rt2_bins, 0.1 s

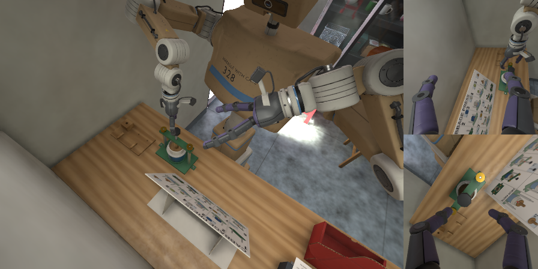R 349 -104 291, -2 4 -100, 68 74 2, 70, tips 0 -44 146, 0 43 146. L 406 130 559, 54 -61 -58, -83 -49 -26, 126, tips 0 75 146, 0 -74 147. Base. Camera 648 287 902, -46 -37 -81, -71 69 9

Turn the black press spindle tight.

0 130 129 133 126 127 128 112 128 128 128 128 128 128 128 128 128 128 128 128 0 128 128 128 128 128 128 128 128 128
